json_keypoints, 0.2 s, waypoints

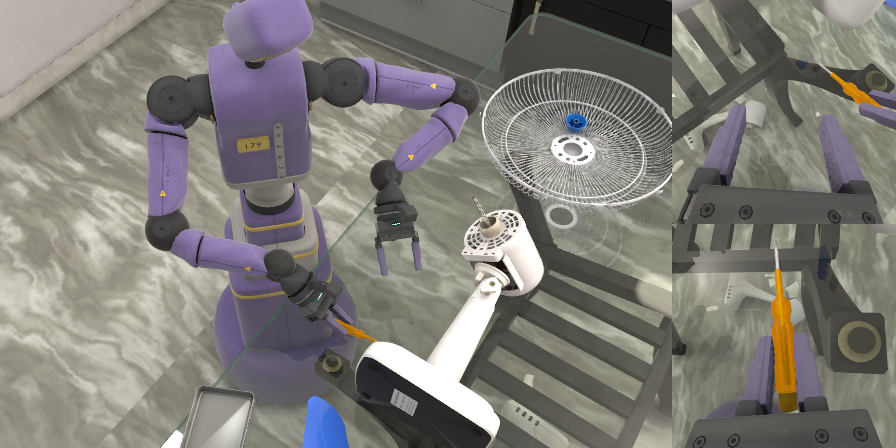R 423 97 20, 46 61 -65, 79 -61 0, 15. L 365 222 102, 81 0 -58, 0 -100 0, 56. Camera 1139 -38 1259, -61 11 -78, 18 98 -1
{"right": {"points": [367.9, 24.5, 97.7, 409.8, 107.7, 20.1, 437.2, 86.6, 20.0]}, "left": {"points": [267.6, 222.1, 172.1, 364.8, 183.9, 101.9, 365.1, 259.8, 102.0]}}

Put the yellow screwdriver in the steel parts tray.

{"right": {"points": [367.7, 12.2, 120.5, 416.0, 90.8, 43.0, 432.1, 78.2, 42.9]}, "left": {"points": [267.5, 221.1, 172.5, 364.7, 183.0, 102.2, 365.0, 258.9, 102.4]}}
